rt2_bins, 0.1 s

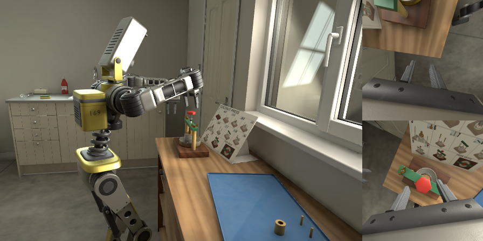R 538 20 293, 29 9 -95, 28 -96 0, 68. L 548 265 201, 0 0 -100, -88 47 0, 36. Base. Camera -328 -1094 546, 56 79 -24, 82 -57 3

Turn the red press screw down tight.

0 128 129 128 123 143 128 98 128 128 128 128 128 128 171 128 128 128
